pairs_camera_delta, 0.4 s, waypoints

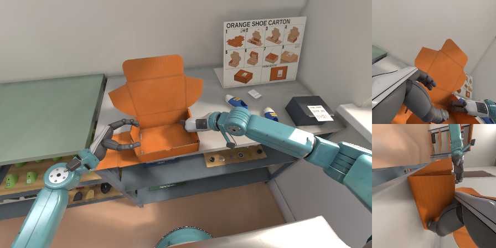R 19 0 637, -18 -8 98, -98 7 -18, 6, tips 14 37 123, 21 58 124, 4 59 124. L -169 32 515, 95 -9 30, 23 85 -48, 63, tips 15 -7 124, 21 -85 125, 4 -86 125. Base. Head -10 52. Camera 1331, 0 -62 -79

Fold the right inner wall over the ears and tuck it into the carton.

R: position x=+2 y=+11 z=+14 rotation rx=+0.6 ry=+0.1 rz=-0.3 grip=-6 thumb thumb_x=+1 thumb_y=+6 thumb_z=-2 index index_x=+0 index_y=-4 index_z=-1 middle middle_x=+0 middle_y=-2 middle_z=+0 | L: position x=+0 y=-1 z=+1 rotation rx=-0.5 ry=+0.0 rz=+0.0 grip=-1 thumb thumb_x=+0 thumb_y=+0 thumb_z=+0 index index_x=+0 index_y=+0 index_z=+0 middle middle_x=+0 middle_y=+0 middle_z=+0 | base forward=+0 left=+0 turn_left=+0.0 | head pan=+0.1 tilt=+0.0
